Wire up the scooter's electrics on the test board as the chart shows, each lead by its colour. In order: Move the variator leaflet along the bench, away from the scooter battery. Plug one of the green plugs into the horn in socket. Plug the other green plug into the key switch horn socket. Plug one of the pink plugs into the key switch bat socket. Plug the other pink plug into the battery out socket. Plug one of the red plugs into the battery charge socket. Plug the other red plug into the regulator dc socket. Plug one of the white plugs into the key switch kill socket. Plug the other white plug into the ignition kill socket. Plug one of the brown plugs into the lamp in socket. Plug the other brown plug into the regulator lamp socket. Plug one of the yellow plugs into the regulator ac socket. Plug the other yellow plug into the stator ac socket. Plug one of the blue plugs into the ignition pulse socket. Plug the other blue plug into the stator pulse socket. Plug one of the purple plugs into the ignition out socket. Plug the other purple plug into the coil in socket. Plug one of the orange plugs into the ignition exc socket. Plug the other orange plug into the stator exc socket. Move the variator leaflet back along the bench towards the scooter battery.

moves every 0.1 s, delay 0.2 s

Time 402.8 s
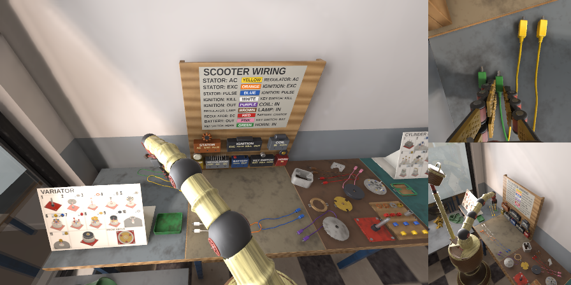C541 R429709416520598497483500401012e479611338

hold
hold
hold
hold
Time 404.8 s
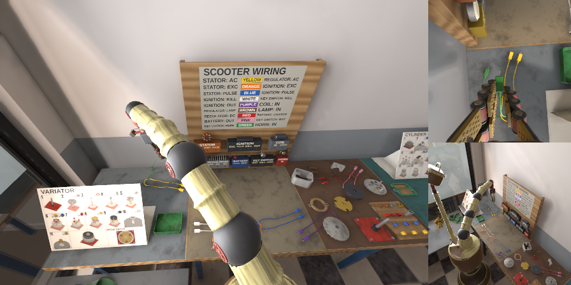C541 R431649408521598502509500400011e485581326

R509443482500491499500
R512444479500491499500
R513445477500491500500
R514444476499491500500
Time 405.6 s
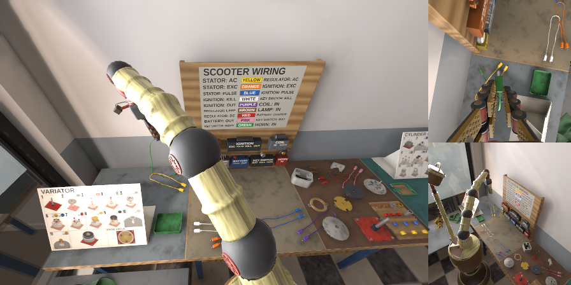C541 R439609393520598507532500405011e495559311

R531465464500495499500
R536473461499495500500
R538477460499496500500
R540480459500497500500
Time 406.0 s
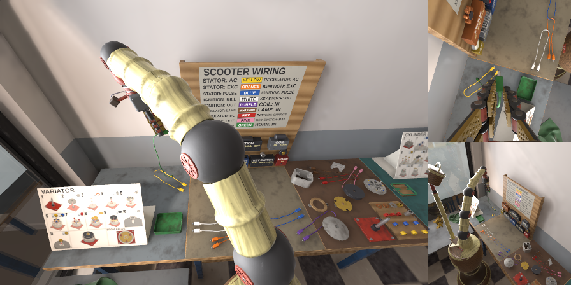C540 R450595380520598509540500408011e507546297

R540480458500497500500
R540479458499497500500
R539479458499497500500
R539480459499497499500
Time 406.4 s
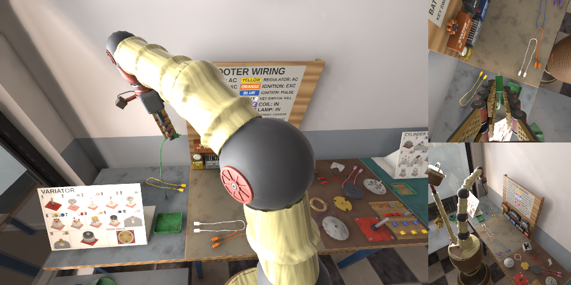C540 R465588364518598510544501410011e522535280

R539480458499497499500
R540480458499497499500
R540479458500497500500
R540479458500497500500
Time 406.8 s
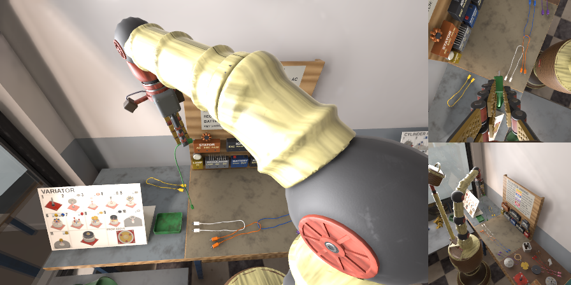C540 R482580346519598511549500413011e537531264

R540479458499497500500
R540479459499497499500
R539480460499497499500
R535482463499497499500
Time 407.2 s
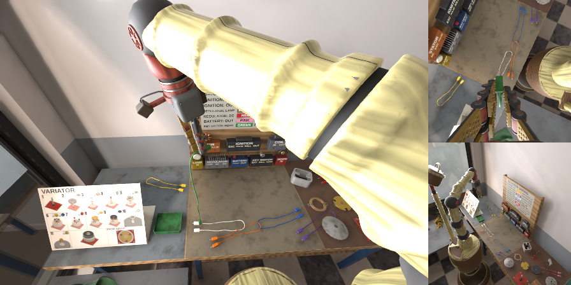C540 R496574332518598512552501415011e551531248

R530484468499498500500
R522488477499499500500
R514491486499499500500
R507495493
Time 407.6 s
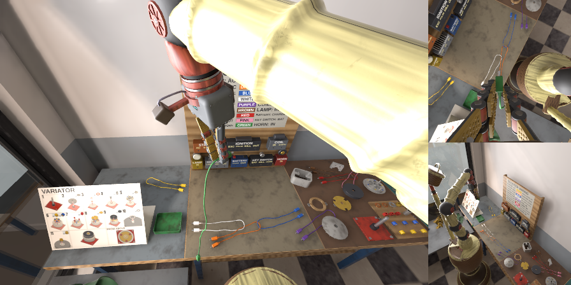C540 R507568320517598512555501417011e560533237

hold
hold
hold
hold
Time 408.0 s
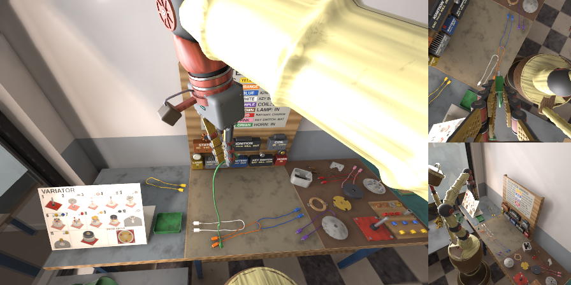C540 R509567318518598511556500417011e561533236

hold
hold
R503499505500499500500
R504499513500498500500
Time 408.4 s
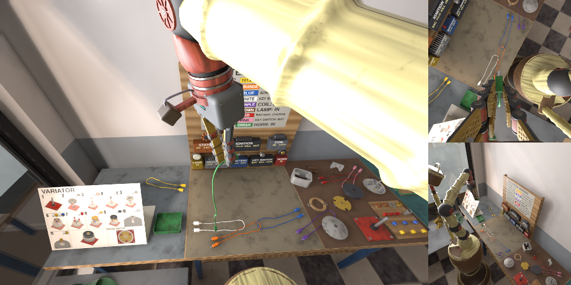C540 R509567318518598511556500417011e561533236

R507499526500496500500
R509498537501495500500
R512499548501493500500
R513500554501492499500
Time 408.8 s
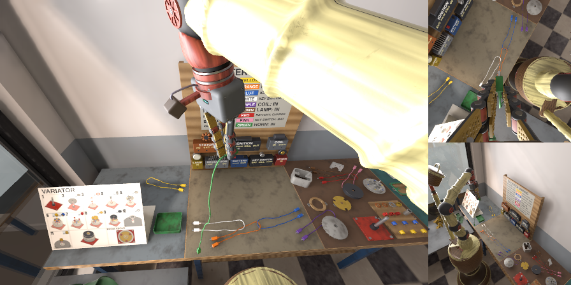C540 R511567329517598512560500420011e556532239

R513503557501491499500
R513507556501491499500
R513515553502491500500
R512522549502491500500
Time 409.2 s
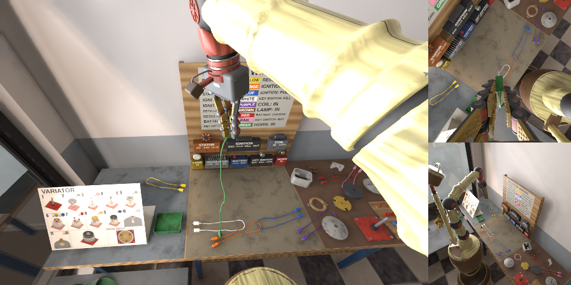C540 R515569349516598513568499427011e547530250

R511531543502490500500
R509538537501490500500
R508545528501491500500
R509549522501491500500
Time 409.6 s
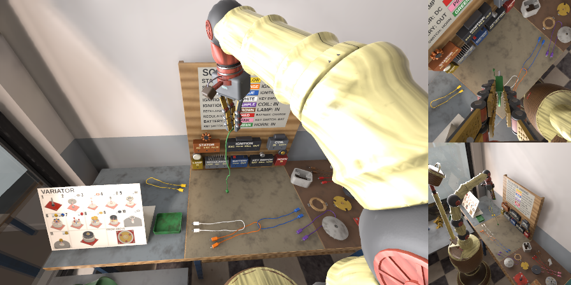C540 R519583369514598516578499437011e543530259

R515550516502491500500
R522549513501491500500
R531545512501491500500
R538542512501491500500
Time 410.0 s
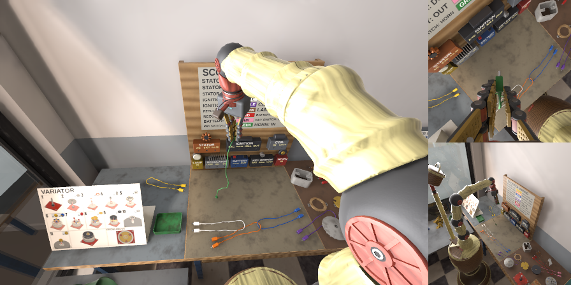C540 R525603376512598518585499447011e542531262

R542541511501491500500
R543540510501491500500
R544540510501491500500
R544540510501491499500
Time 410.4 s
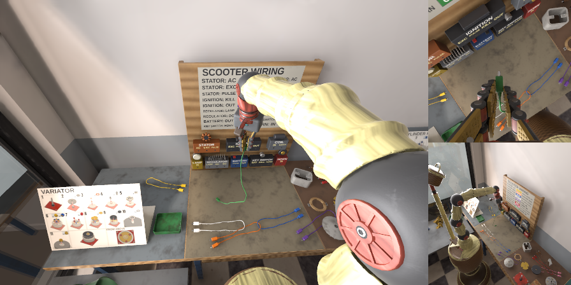C540 R540620381509598519591500458011e543532265

R544540510501491499500
R543540510500491499500
R543539510500491499500
R543539511501491499500
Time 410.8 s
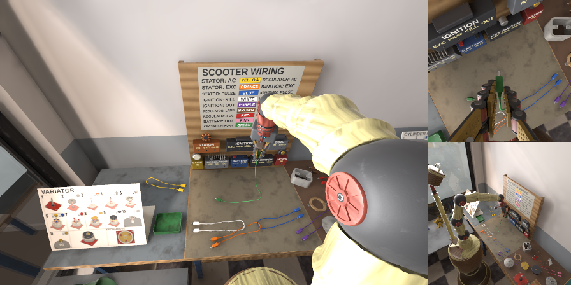C540 R555634385507598520595500469011e545534272

R543540510501491500500
R543540510501491500500
R543540510501491499500
R542539510501492499500
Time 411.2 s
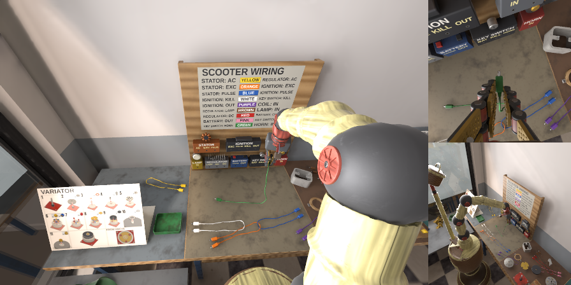C540 R572650390503598521598501481011e550537283

R542540510501492499500
R542539510501491499500
R542540510501491499500
R541538511501491499500
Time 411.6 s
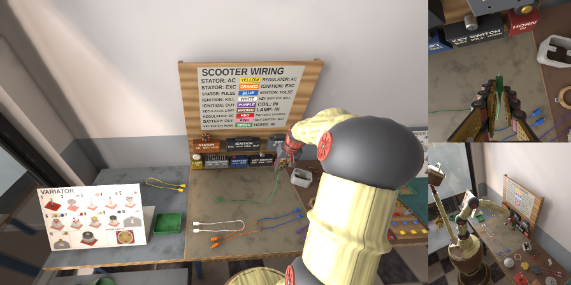C540 R589667394501598522600501493011e558544296

R537537512500492499500
R531534514501493499500
R521528518501495499500
R513521520501497499500
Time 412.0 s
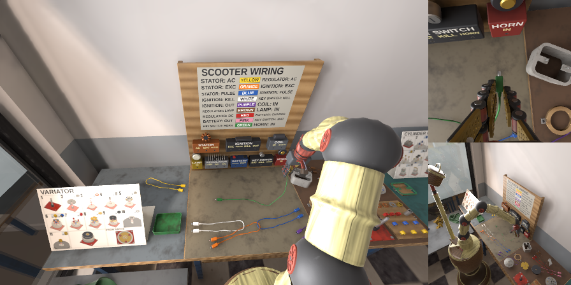C540 R604682400499598522600501504011e568553308

R505514521
R500510519
R498506515
R498503509
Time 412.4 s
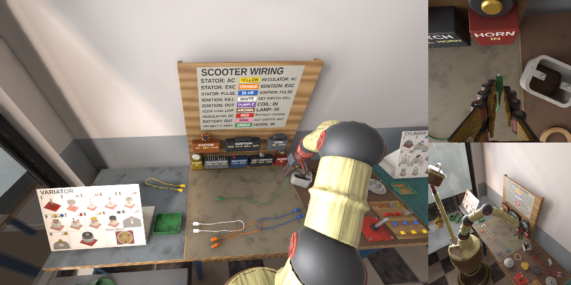C541 R607690408499598522600500506011e572560316

R499500504
hold
hold
hold
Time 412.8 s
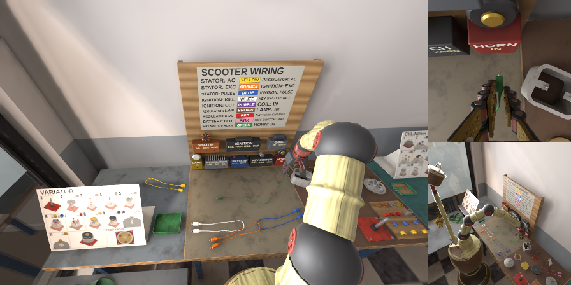C541 R607691411499597522600500506011e573561318

hold
hold
R498498499
hold
R498497499
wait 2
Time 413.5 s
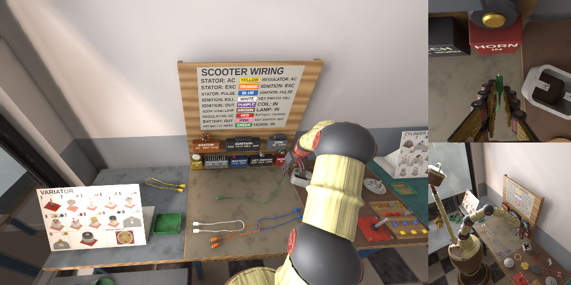C541 R607691411499597522600500506011e572561318

hold
R499499503500499500500
R499499507
R499500512500499500500
R498500513500499500500
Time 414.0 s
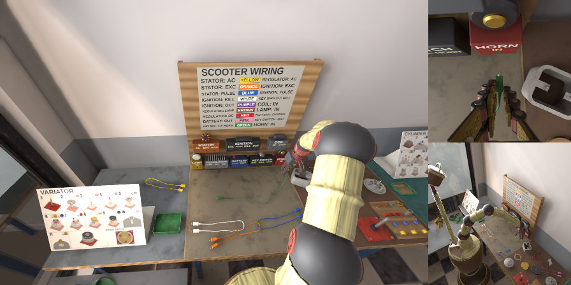C540 R606691412499597522600500507011e573562320

R498500512
R498498511
R498498510501500500500
R499498511502500500500
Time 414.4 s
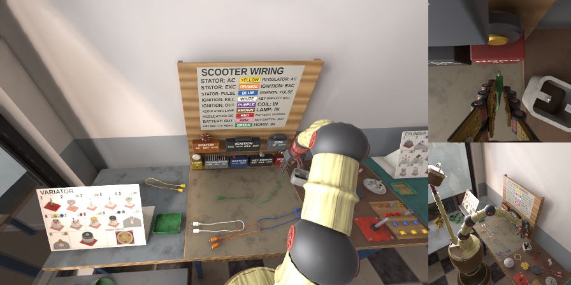C541 R606692417498598522600500508011e573565323

R499498512502500500500
R499499515503500500500
R499499519
R499499520504500500500
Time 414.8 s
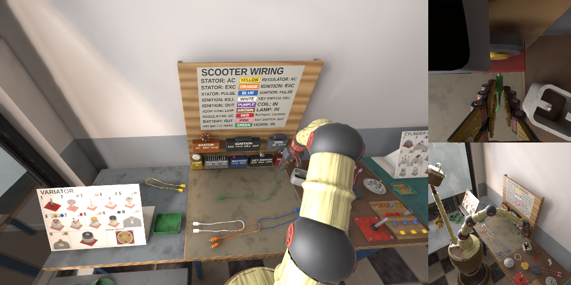C540 R606692421498597522600500508011e573567326

R499500518
R499500516
R499499507503500499500
R500498498501500499500
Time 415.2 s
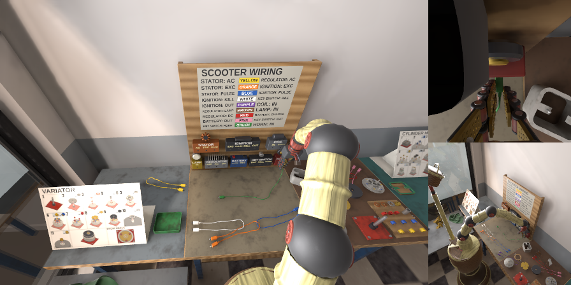C540 R606692425497598522600501509011e573569331

R499498496
Re502496500
hold
hold
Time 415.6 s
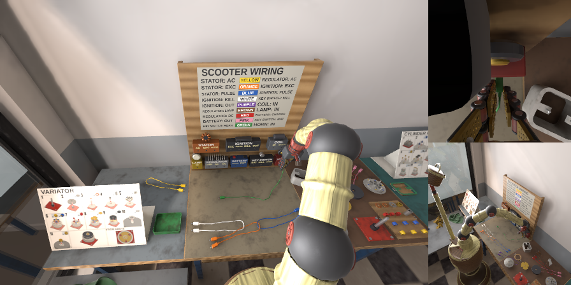C540 R606692421499598522600500508011e573566325

hold
R499498497500500500512
hold
hold
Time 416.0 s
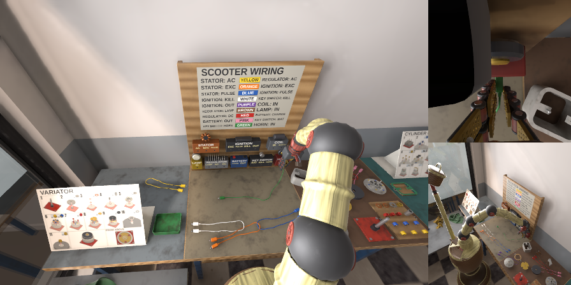C541 R606692421499597522600500509011e573566325

hold
hold
hold
R500497499
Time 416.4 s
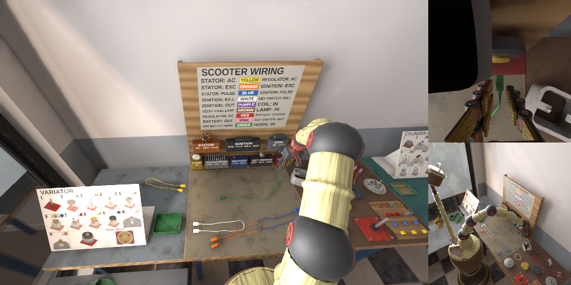C541 R606692421498597522600500509023e573566325

R500494496
R500488491
R500482483
R498478477500499500500
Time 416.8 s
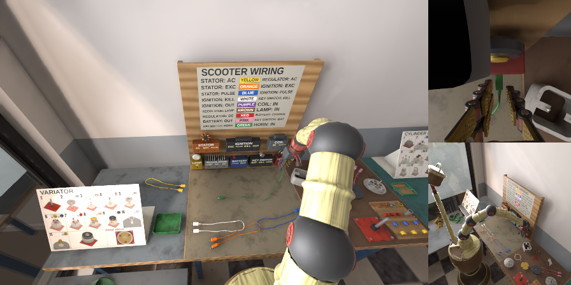C541 R606690419498597522600500509023e573564323

R494478471500497500500
R486481471500493500500
R478487473499489500500
R469494478499485500500
